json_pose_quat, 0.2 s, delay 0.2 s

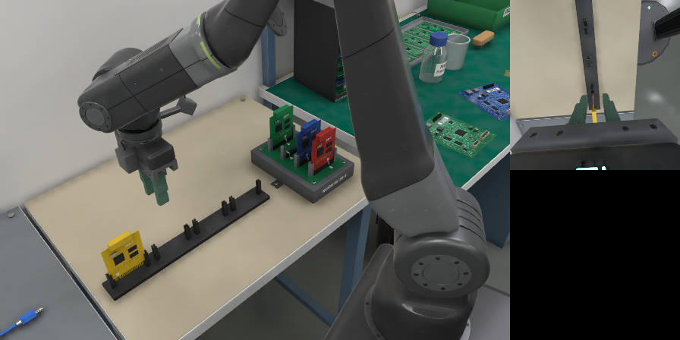R 517 91 181, 0 -1 -100, -97 25 0, 28. Camera 13 491 733, 45 -62 -64, -83 -55 -5
{"arm": {"position": [0.517, 0.091, 0.181], "rotation": [0.002, 0.611, -0.792, 0.002], "gripper": 0.028}}

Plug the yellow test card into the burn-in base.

{"arm": {"position": [0.548, 0.165, 0.163], "rotation": [0.000, 0.611, -0.792, 0.001]}}
